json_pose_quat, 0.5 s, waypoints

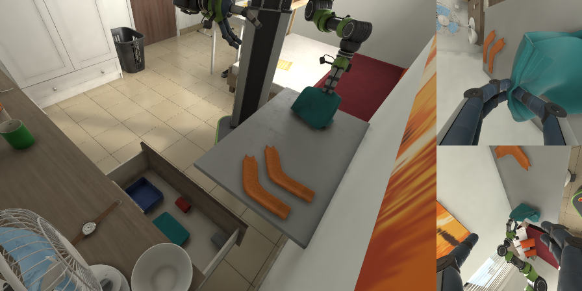R 565 -152 1230, 11 81 -57, -56 -42 -71, 105, tips 0 -61 146, 12 60 147, -12 60 147. L 511 220 1026, 68 -34 -65, -57 29 -76, 1, tips 0 13 143, 12 -5 146, -12 -6 146. Base. Camera 1318 -200 1487, -68 -1 -73, -8 99 7
{"right": {"position": [0.565, -0.152, 1.230], "rotation": [0.455, -0.838, 0.288, 0.089], "gripper": 0.105, "thumb": [0.000, -0.061, 0.146], "index": [0.012, 0.060, 0.147], "middle": [-0.012, 0.060, 0.147]}, "left": {"position": [0.511, 0.220, 1.026], "rotation": [0.222, -0.474, 0.773, -0.358], "gripper": 0.001, "thumb": [0.000, 0.013, 0.143], "index": [0.012, -0.005, 0.146], "middle": [-0.012, -0.006, 0.146]}, "base": [0.000, 0.000, 0.000]}

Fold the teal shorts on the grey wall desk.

{"right": {"thumb": [0.000, -0.062, 0.146], "index": [0.012, 0.061, 0.147], "middle": [-0.012, 0.061, 0.147]}, "left": {"position": [0.547, 0.202, 0.993], "rotation": [0.189, -0.488, 0.795, -0.305], "gripper": 0.000, "thumb": [0.000, -0.003, 0.136], "index": [0.012, 0.010, 0.138], "middle": [-0.012, 0.009, 0.138]}}
